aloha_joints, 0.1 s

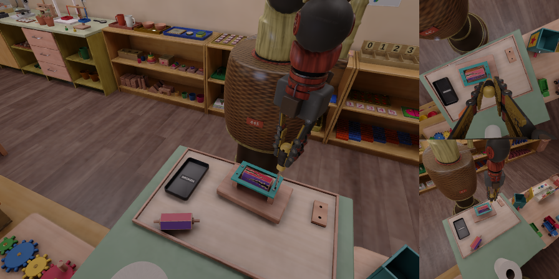R joints -20 3 39 111 1 27 37, 422 142 935, -1 0 -100, 30 95 0, 24. Torso joints 272. Camera 853 170 1312, -67 -36 -65, -47 88 0
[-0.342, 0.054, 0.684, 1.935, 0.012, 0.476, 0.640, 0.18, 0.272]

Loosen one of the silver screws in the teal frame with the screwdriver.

[-0.345, 0.054, 0.693, 1.938, -0.013, 0.455, 0.116, 0.11, 0.271]
